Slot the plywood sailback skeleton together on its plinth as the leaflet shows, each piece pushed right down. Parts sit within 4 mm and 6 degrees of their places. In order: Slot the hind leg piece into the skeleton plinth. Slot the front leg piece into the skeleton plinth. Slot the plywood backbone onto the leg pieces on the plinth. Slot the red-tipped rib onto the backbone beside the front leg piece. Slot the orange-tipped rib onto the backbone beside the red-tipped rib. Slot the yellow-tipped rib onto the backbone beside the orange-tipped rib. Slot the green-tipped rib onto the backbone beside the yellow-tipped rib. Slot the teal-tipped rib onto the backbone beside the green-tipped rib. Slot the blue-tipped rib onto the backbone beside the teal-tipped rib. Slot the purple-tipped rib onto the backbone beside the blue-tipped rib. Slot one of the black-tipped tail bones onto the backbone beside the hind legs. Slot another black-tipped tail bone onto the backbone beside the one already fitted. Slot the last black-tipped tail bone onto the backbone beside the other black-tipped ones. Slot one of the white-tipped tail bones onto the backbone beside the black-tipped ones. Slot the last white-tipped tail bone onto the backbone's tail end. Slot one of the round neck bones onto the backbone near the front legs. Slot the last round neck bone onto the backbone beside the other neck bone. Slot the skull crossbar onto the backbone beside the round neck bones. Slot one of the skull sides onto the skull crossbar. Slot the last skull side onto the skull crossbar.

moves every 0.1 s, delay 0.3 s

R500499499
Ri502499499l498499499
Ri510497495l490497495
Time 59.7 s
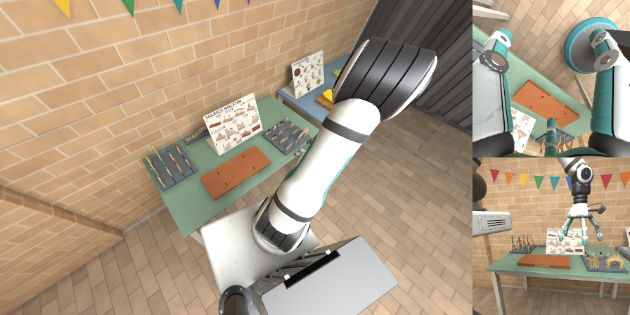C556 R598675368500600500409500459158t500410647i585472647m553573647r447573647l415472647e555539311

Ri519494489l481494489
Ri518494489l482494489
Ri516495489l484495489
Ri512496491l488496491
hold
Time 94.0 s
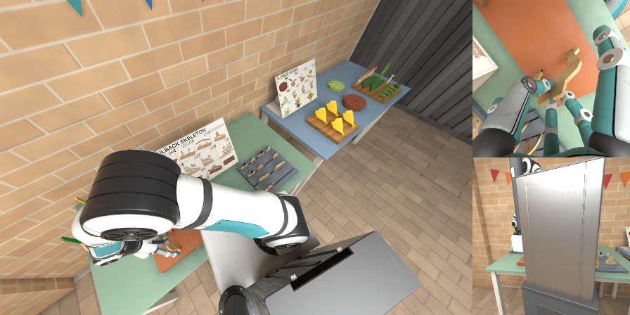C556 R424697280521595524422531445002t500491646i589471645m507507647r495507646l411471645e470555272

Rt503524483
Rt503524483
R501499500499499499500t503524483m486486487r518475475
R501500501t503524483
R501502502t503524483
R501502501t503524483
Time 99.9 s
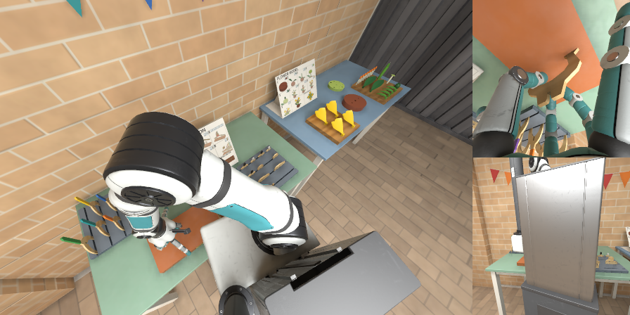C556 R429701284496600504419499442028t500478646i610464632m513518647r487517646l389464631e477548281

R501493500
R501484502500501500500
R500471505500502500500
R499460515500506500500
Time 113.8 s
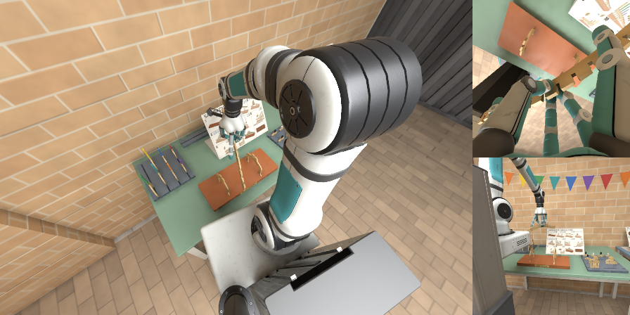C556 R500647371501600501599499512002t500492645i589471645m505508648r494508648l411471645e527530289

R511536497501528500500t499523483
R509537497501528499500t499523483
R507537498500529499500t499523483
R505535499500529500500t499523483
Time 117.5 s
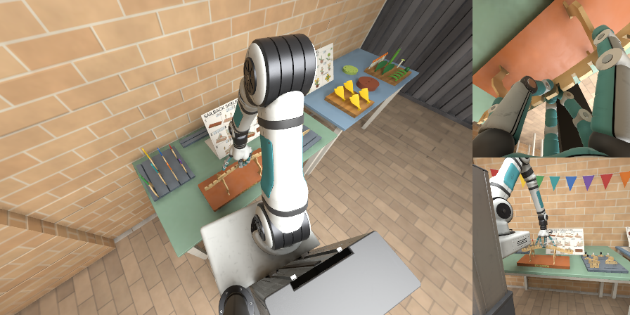C556 R507691369506600495558493419002t500492645i589471645m505508648r494508648l411471645e519541321

R501504499t498522485
R501504499t498522485
R501504499t498522484r516485486
R501503499t498522484
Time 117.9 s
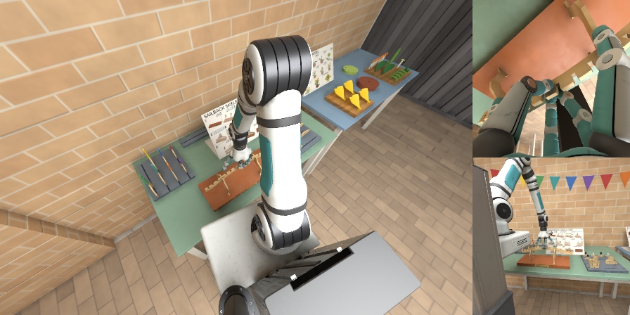C556 R507693369506600495558493419002t500492645i589471645m505508648r494508648l411471645e518542323

Rt498522484
Rt498522484
Rt498522484
R501499499t497522484
Rt497522484
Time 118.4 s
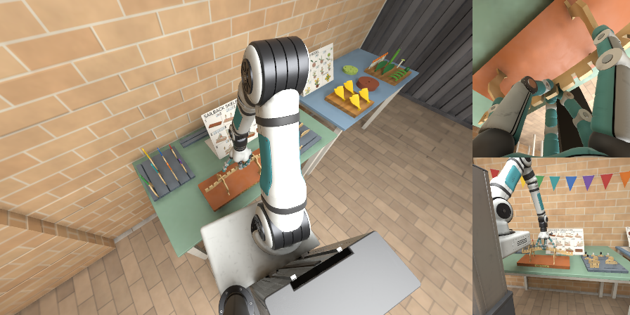C556 R507694369506600495558493419002t500492646i589471645m505508648r494508648l411471645e518543324

Rt497522484
Rt497522484m481474474
Rt498518487m484479480r513487489
R501500499t499507496m493491494r505495497
Rt500499500m500501500r500501500
Rm501500500r499501500
Rm501500499
Rt500500499m501500499r499500499
Rt500498499m501502499r499502499
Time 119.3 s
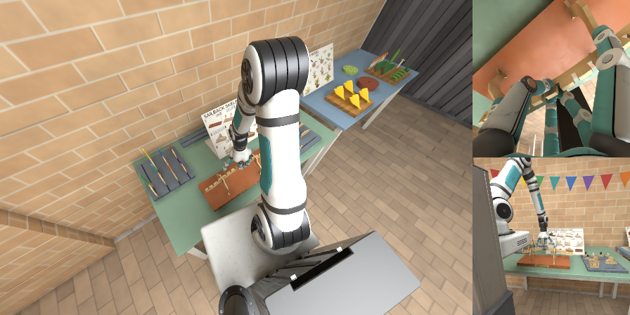C556 R507694369506600495558493419006t500490646i589471645m506509648r493509648l411471645e518543324

Rt500493500i507498497m504506499r497505499l493498496
Rt500488500i515495491m506508498r496507499l487496492
R501500500t500492501i516495490m504505500r497505500l482494488
Rt500497501i513496491m502502500l485495490
Rt500501501i510497493l489496492
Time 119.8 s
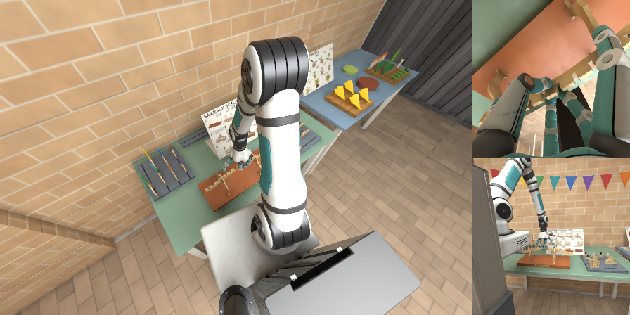C556 R507694369506600495558493419014t500485646i592470644m509513647r491512647l408470644e518543324

Ri507498494l494498495
Ri505499496l497499497
R501499499
hold
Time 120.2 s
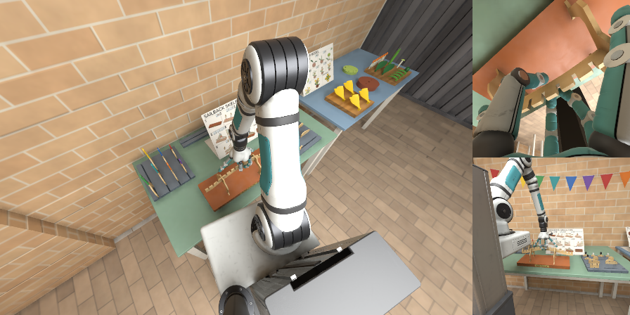C556 R507695369506600495558493419024t500480647i609464633m512516647r488516647l389464631e518543324

Rl497499497
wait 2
R501498500
hold
R501494499
R501489499
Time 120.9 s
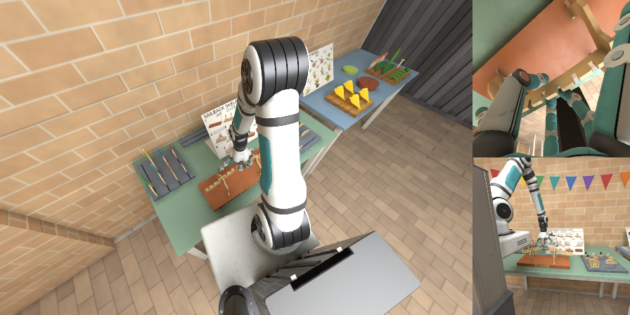C556 R507694369506600495558493419023t500481647i613464629m512516647r488516647l388464630e518543324

R499479500500498500500
R496471501500495500500
R489474504500485500500
R482483506500475500500
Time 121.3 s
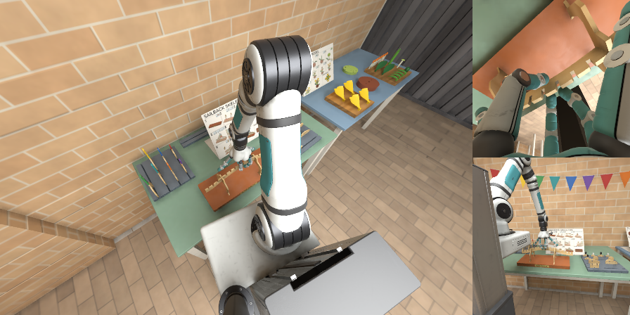C556 R507691369506600495559493419023t500481647i613464629m512516647r488516647l388464630e519541320

R474492509500465501500
R468497511500458501500
R466500512500455501500
R466500512500454501500
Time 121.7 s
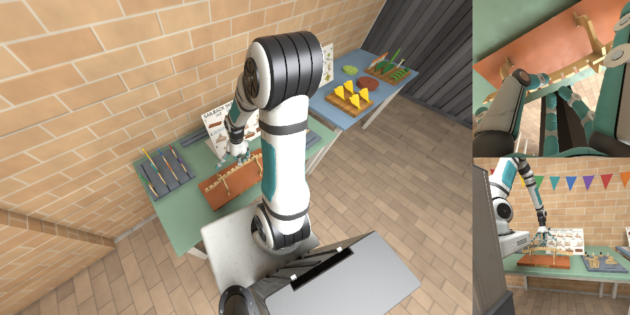C556 R501682371507600497579493439023t500481647i613464629m512516647r488516647l388464630e517538315

R466499512500454501500
R466499512500454501500
R466499512500454502500
R466500512499454502500
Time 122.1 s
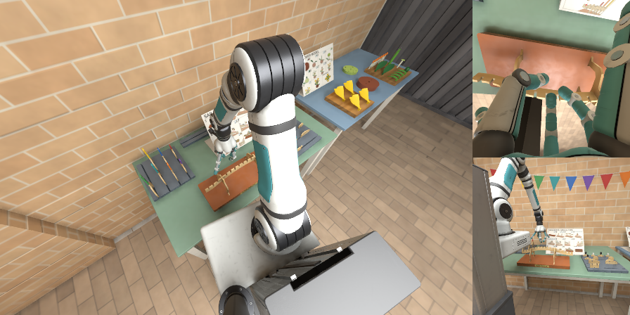C556 R488682376507600501600493494023t500481647i613464629m512516647r488516647l388464630e512540317

R466499512499453501500
R467499512499453501500
R466499512499454501500
R466499512500454501500
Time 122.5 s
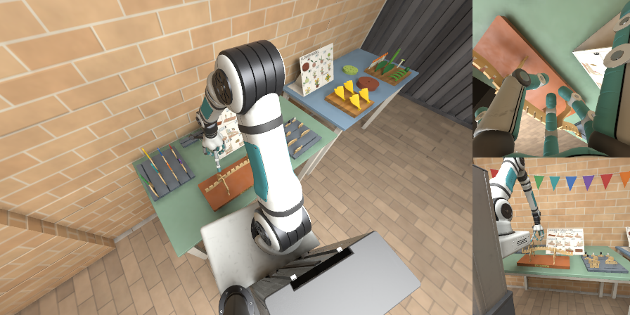C556 R471682382503600504575495566023t500481647i613464629m512516647r488516647l388464630e504545321

R466499513500454501500
R467499512499454500500
R466499512499453500500
R466499513500453501500
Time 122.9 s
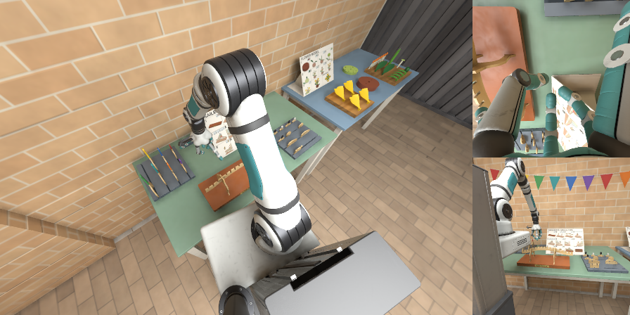C556 R455682388500600504514496599023t500481647i613464629m512516647r488516647l388464630e498550325

R466499513500454501500
R466499512500454500500
R466500512500453499500
R466500512500453500500
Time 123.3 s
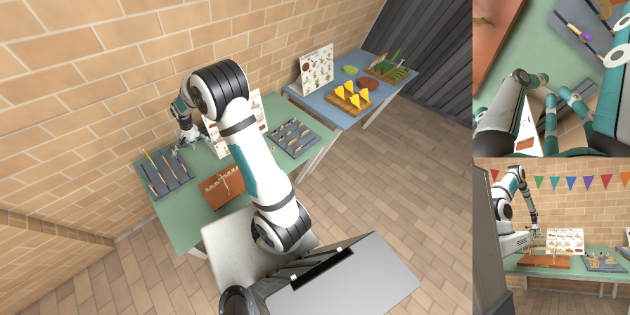C556 R440682393498600502447498585023t500481647i613464629m512516647r488516647l388464630e491558329

R466499512500454500500
R466499512500454500500
R467505512500454500500
R467512512501455500500
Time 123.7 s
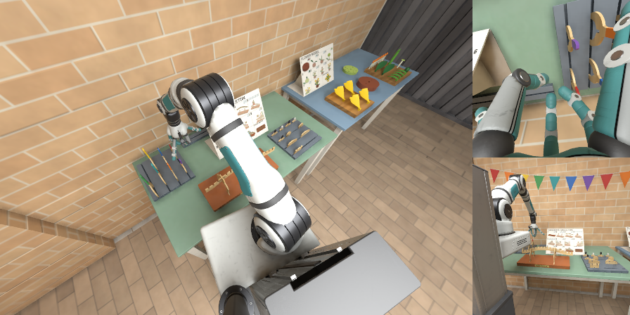C556 R424682399499600500405499530023t500481647i613464629m512516647r488516647l388464630e482569333

R471520511501460500500
R477526508501468500500
R486523504501479501500
R494513502501489501500
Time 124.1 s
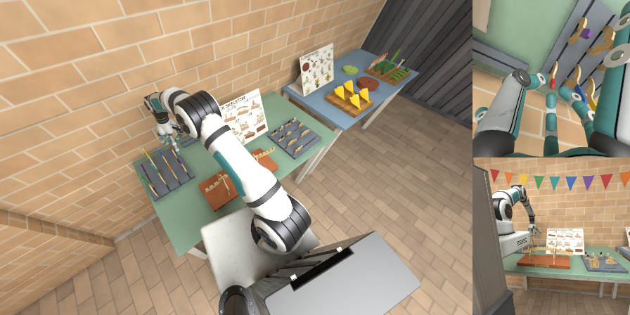C556 R409685404500600499407500464023t500481647i613464629m512516647r488516647l388464630e474586337

R499504501
hold
R501499500500500501500
hold
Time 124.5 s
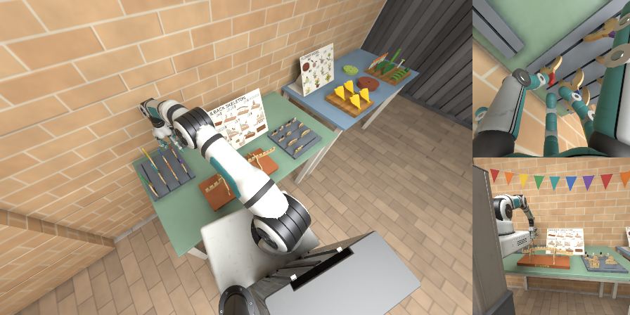C556 R404694406501600500420500440023t500481647i613464629m512516647r488516647l388464630e471595339

R501498500500500500500
R501498499
R501499499t500502500m499499500r501498500l499500499
R501505499t500505500m497496500r504495500
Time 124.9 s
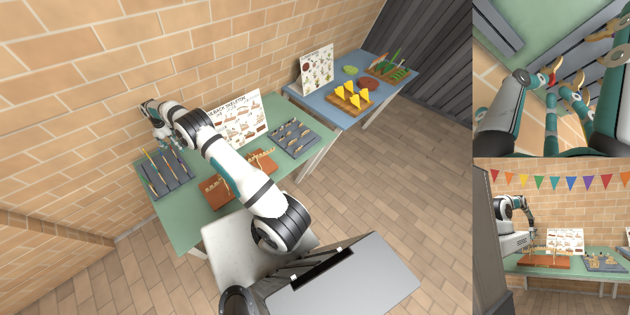C556 R404694406500600500420500440023t500481647i613464629m512516647r488516647l388464630e471595339

R500511500t500506500
R500512500t500506500m497496500r504495499
R501508499t500506500m497496500r504495499
R502503499t500506500m497496500r504495500
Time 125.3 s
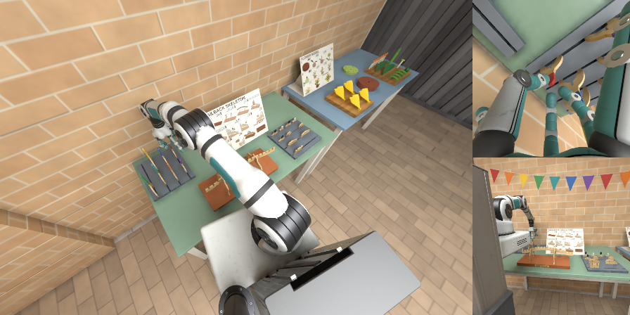C556 R403696406500600500420500440018t500484647i613464629m510514647r490513647l389464631e471597339

Rt500506500m497495500r503496500
Rt500500499m496495499r500500499
Rt500503498m498498498r502497498
Rt500509495i499500501m496495496r505493496l499500499
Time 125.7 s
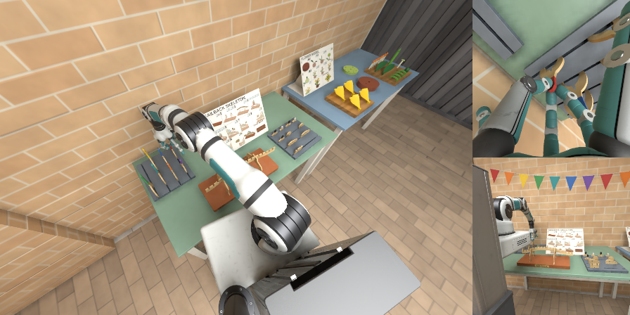C556 R403699406500600500420500440007t500490648i613464629m508510647r494509648l389464631e470598339

Rt500514492i496501503m494492494r508489493l502501502
R501496499t500517490i493502506m492489492r510486491l505501504
R501494499l506502505
R501490499t500515491i494502505l506502505
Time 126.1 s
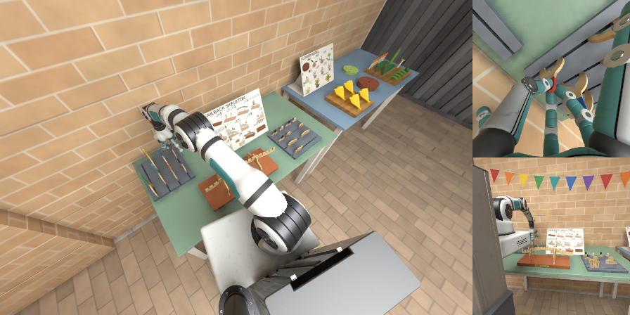C556 R403699406500600500420500440005t500491647i612464630m507509647r494509648l390464632e470599339

R502488500i494502505l506502505
R502487500i494502505
R502489499i494502504r508486490
R501494499i498501502
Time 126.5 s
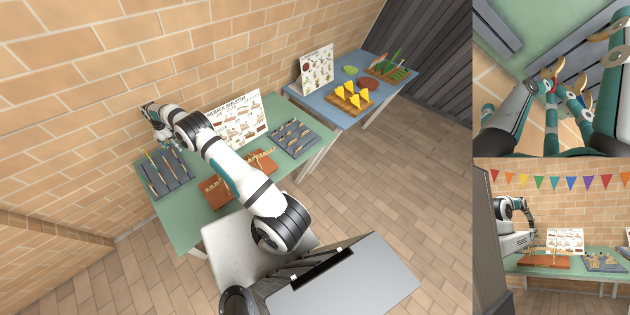C556 R403697406500600500420500440003t500492647i605466636m507509647r495508648l396466637e471596339

hold
Ri498501501
hold
R502498499
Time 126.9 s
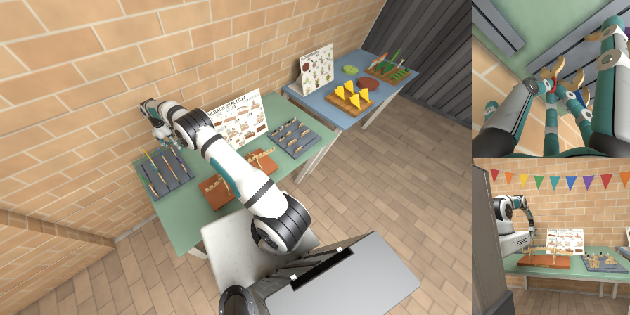C556 R403694406500600500420500440003t500492647i599468640m507509647r494508648l400467640e471595339

R504497498i497501502
R508494495
R519487489
R532479482
R541472476
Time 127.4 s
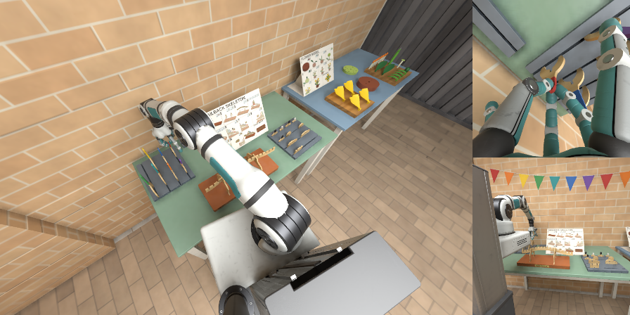C556 R404693406500600500420500440003t500492647i596469642m507509647r494508648l400468640e472592338

R546469473
R549467471500501500500
R552465469500501500500
R554464467i501499499m492490493r508485490
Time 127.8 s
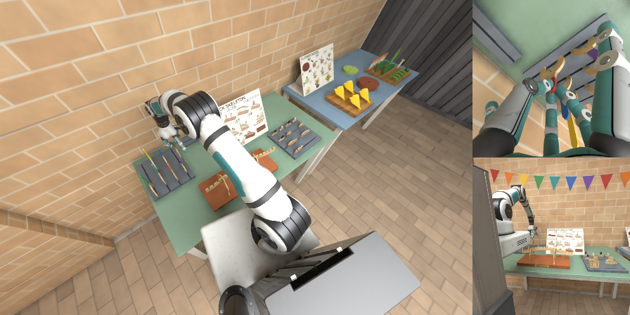C556 R418684398500600500420500440003t500492647i594470643m507509647r494508648l400468640e481568332

R556465466
R557469467499501500500
R557477466i499500500m493490493r509485489
R557485466
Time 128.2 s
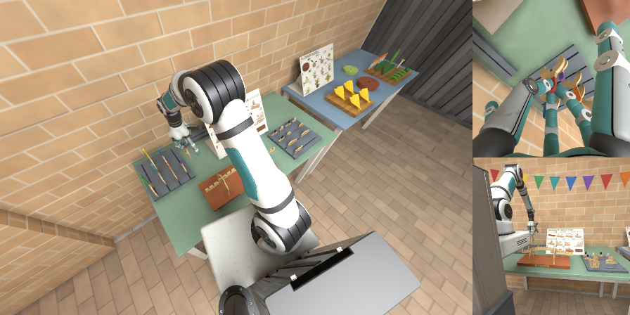C556 R440670384499600501420500440003t500492647i594469643m507509647r494508648l400468640e498546318

R557493466500500499500i497501501
R556499468i497501502
R554505469500501499500i496501502
R546511474
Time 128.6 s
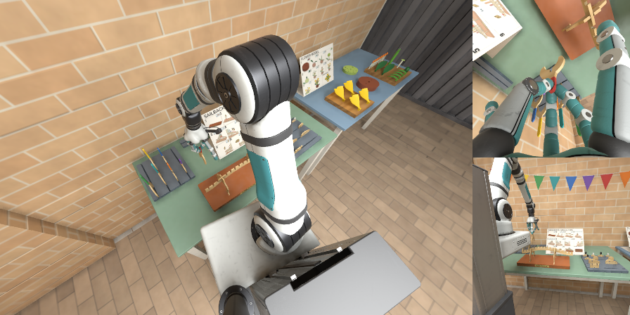C556 R464661370498600501419499441003t500492647i594469643m507509647r494508647l400468640e514534303

R533519481
R520523489
R509522495
R503517498500500500500
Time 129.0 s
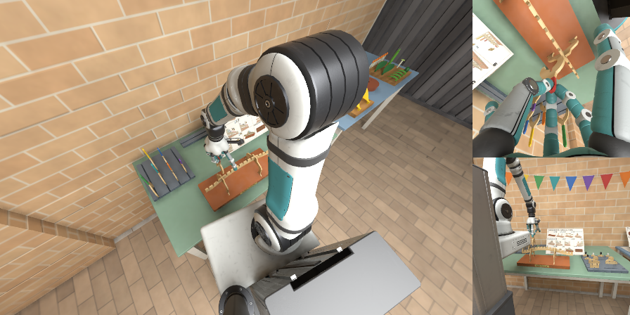C556 R484665358498600502419499442003t500492647i590471645m507509647r494508647l400468640e522531294

R501510500
R501504500
R501501500
hold
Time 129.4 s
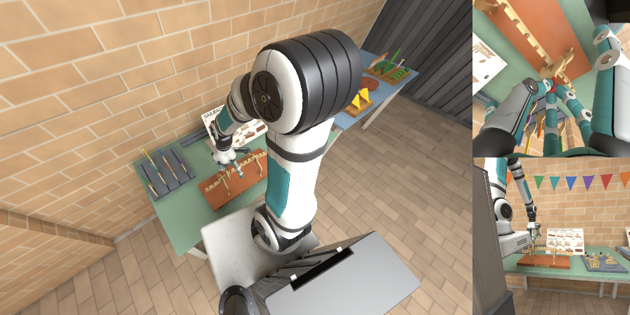C556 R488673355498600501419499442003t500492647i589471645m507509647r494508647l400468640e520532298

hold
Rt501515491m493491494r508484489
hold
hold
hold
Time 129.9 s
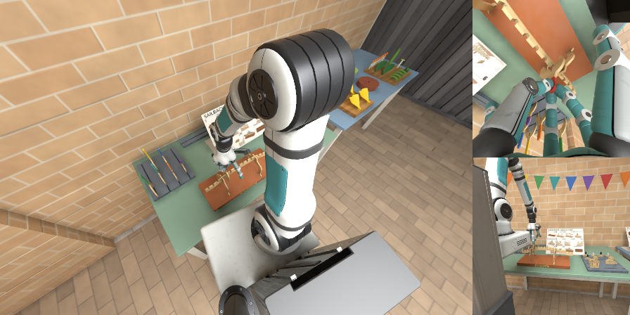C556 R488675356498600501419500442003t500492647i589471645m507509647r494508647l400468640e520532299

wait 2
R502500500499499499500
R502500500499498499500
hold
R501501499
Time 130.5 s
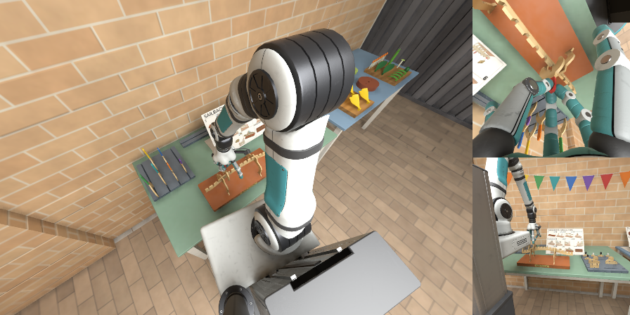C556 R488675356499600501419500441003t500492647i589471645m507509647r494508647l400468640e519532300

R501504499
R501505499t501515491m494491494r509483488
R501505500
R501505500
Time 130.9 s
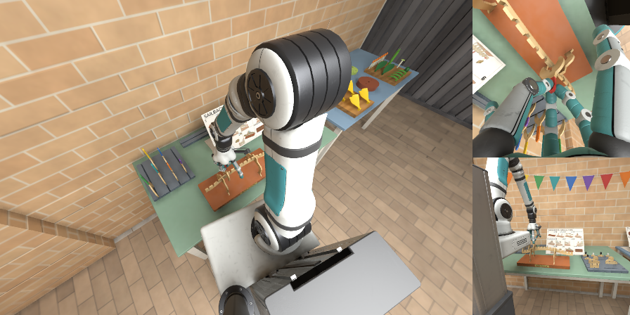C556 R488676356499600501420500440003t500492647i589471645m507509647r494508647l400468640e519533301

R501505500500500500500
R502505499
R502505499
R501505499
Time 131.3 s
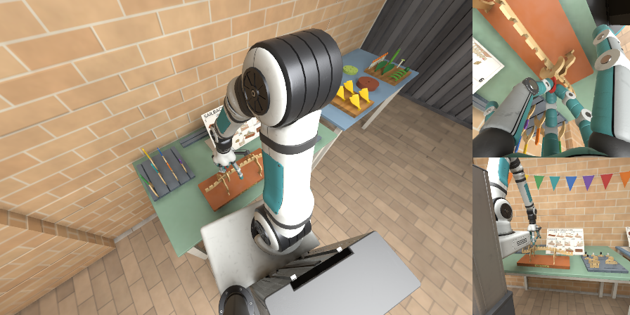C556 R488678356499600500420500440003t500492647i589471645m507508647r494508647l400468640e518534303

R501505500
R501505500
R501505500
R501505500
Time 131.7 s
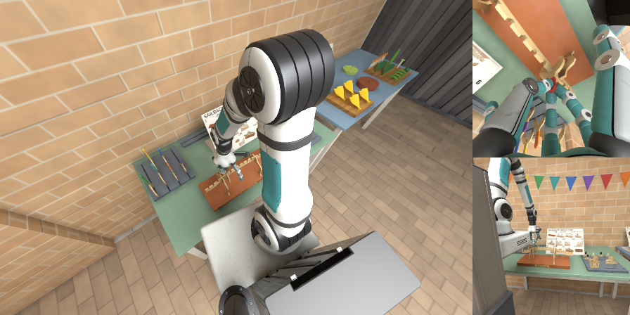C556 R488681356500600500420500440003t500492647i589471645m507508647r494508647l400468640e517534305

R501504500
R501504499
hold
R502501499
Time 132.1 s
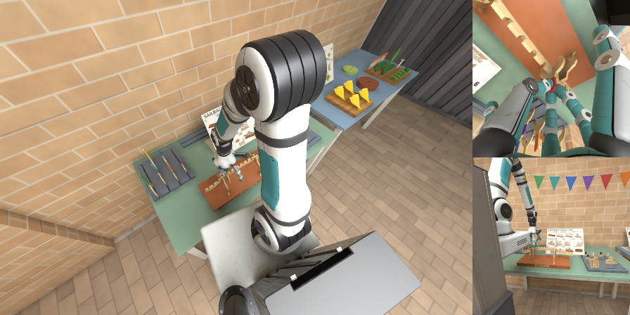C556 R488683356500600500420500440003t500492647i589471645m507508647r494508647l400468640e516535306

hold
hold
Rt501511493m496494496r507486491
R501500500t500504498m499498499r502495497
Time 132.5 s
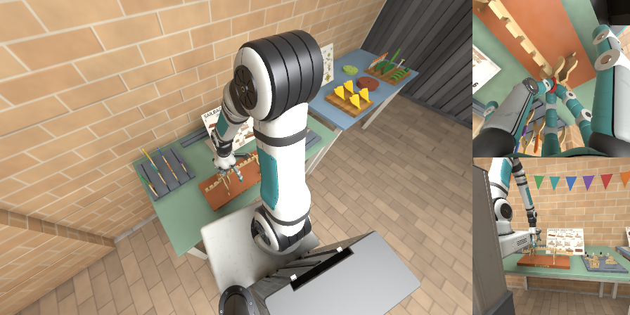C556 R488684356499600500420500440003t500492647i589471645m507508647r494508647l400468640e515535307

Rt500499500m500501500r500501500
Rm500501500
Rm501501500r499500500
Rt500499499r499500499
Rt500497499m502502499r498502499
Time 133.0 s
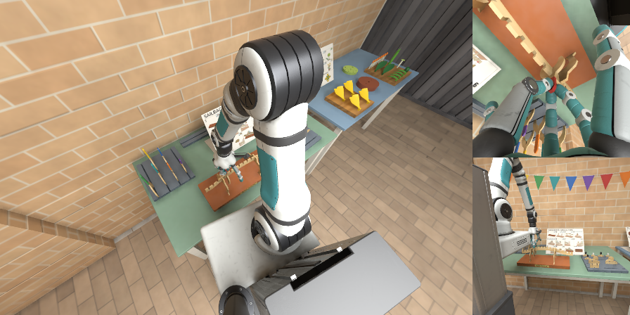C556 R488684356500600500420500440007t500490648i589471645m508510648r494509648l400468640e515536307

Rt500493499i508498496m504505499r496505499l496499497
Rt500491499i513496492m504507499r495507499l493498495
Rt500494500i516495489m503505500l490497492
Ri513496491m501502500r498503500l492497493
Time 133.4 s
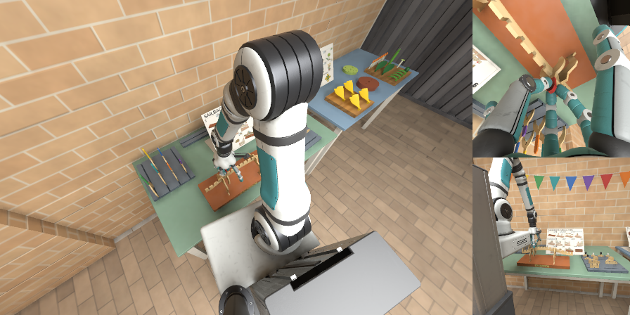C556 R488684356500600500420500440012t500486647i591470645m509512646r492511647l399467639e515536308

Ri510497493l496498496
Ri507498495l496499496
Ri504499496
Rl497499498
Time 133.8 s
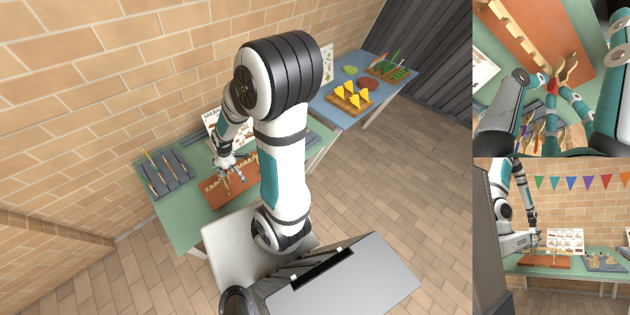C556 R488684356500600500420500440024t500480647i608465633m512516646r488516646l391464633e515536308

Ri502499498
Rl496499496
R501498499l497499497
hold
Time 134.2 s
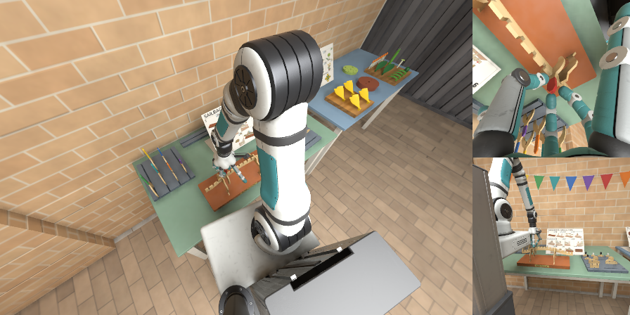C556 R488684356500600500420500440024t500480647i609465632m512516646r488516646l390464632e515536308

R499497501i501500499
R495496505
R484493512
R472490518
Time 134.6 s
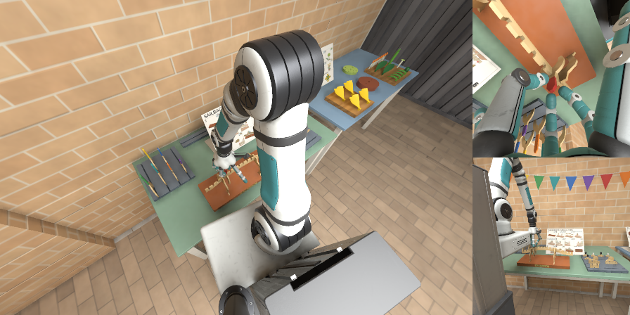C556 R488683356500600500420500440024t500480647i612463630m512516646r488516646l387464629e515535307

R461488523i502499498
R454488524
R450490522
R449493518
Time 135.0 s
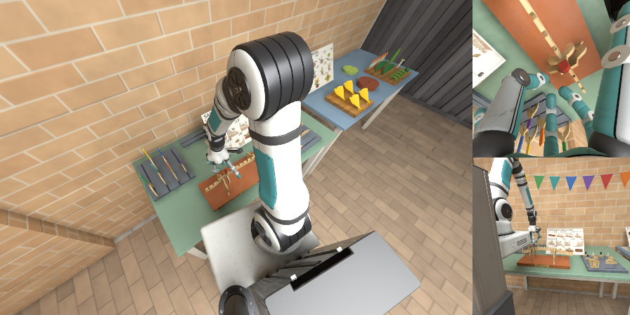C556 R476680363500600500420500440024t500480647i611464631m512516646r488516646l387463629e511537310

R448497514
R447499510
R447502505500499501500
R446506501
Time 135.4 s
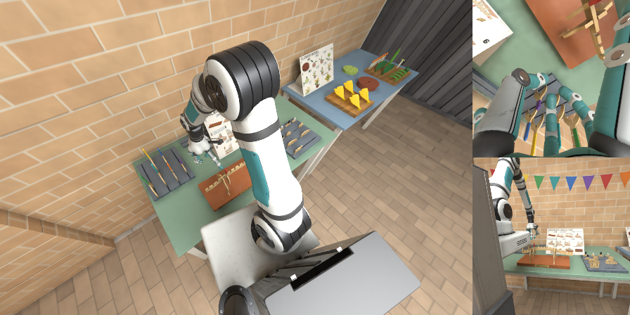C556 R453677371500600500420500440024t500480647i613463629m512516646r488516646l387463629e500543315

R446509497
R447511494
R454511491
R462509491
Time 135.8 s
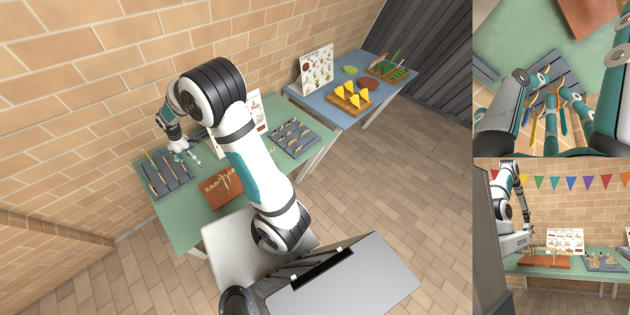C556 R429680372500600500420500440024t500480647i613463629m512516646r488516646l387463629e488552319

R477505493
R489502496
hold
hold
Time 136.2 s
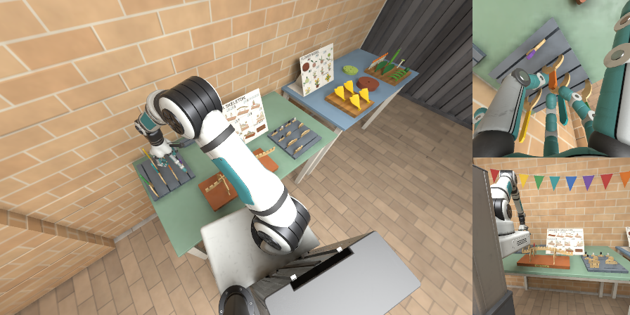C556 R413684369500600500420500440024t500480647i613463629m512516646r488516646l387463629e478560319

hold
R500507500t500504500m498498500r502498500
R500514500499499500500t500505500m497497500r503497500
R500514499t500505500m497497500r503496500
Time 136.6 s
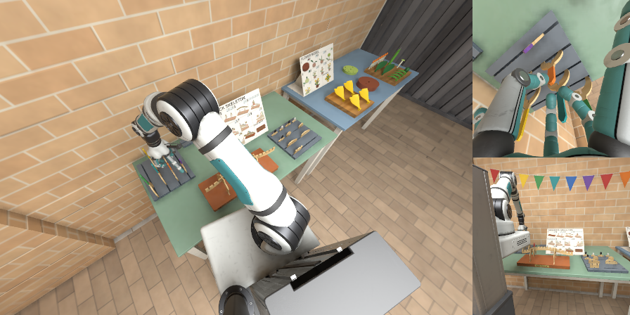C556 R412684369500600500420500440024t500480647i613463629m512516646r488516646l387463629e478561319

R501508500t500505500m497496500r503496500
R502503499t500505500m498496500r503496500
Rt500505500m497496500r503496500
R501499500t500505500m497496500r503496500
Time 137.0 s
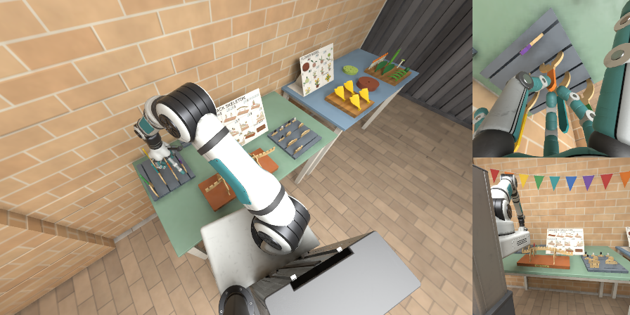C556 R411690369500600499421499439014t500486647i613463629m509513646r491513647l387463629e476564321

Rt500505500m497496500r503495500
Rt500502499m499499499r501498499
Rt500507496i498501501m496495496r504495496l502501502
R501497499t500512492i495502504m493491493r507491493l506502505
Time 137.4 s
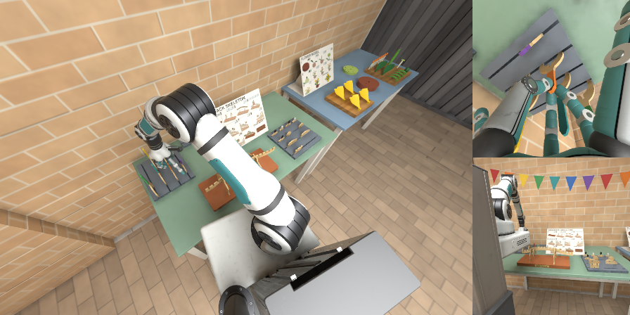C556 R411690369500600499421499439006t500491648i613463629m507510648r493510648l387463629e475564321

R501494499t500515490i493503506m492489492r508489491
R502490499t500514491i494502505l506502505
R502488500i496501503m492489492r508488492l506502505
R501488500l506502505
